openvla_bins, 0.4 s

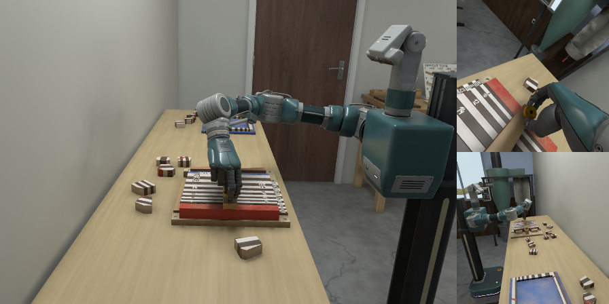R 3 102 978, -1 95 32, 29 31 -91, 23, tips 16 28 124, 24 66 125, 6 66 126, -10 42 56, -22 42 51. Base. Camera 1316, 3 -95 -32

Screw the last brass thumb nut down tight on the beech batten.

128 131 130 126 180 146 20 128 128 128 128 128 128 128 128 128 128 128 128 128 128 128 128 128 128
